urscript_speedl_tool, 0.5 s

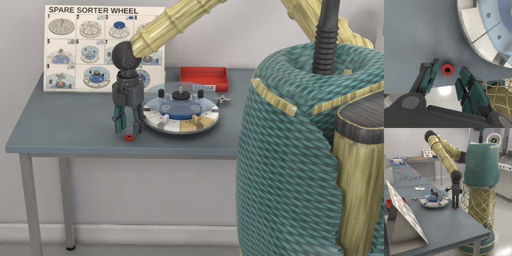R -172 918 1701, 0 100 0, 91 0 -42, 47. Base. Camera 958, 1 47 88, 100 -2 0

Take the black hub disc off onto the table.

speedl(in_tool([0.054, 0.027, -0.206, 0.00, 0.01, 0.39]), a=5)
rq_move(90)
set_base([0.000, 0.000, 0.000])
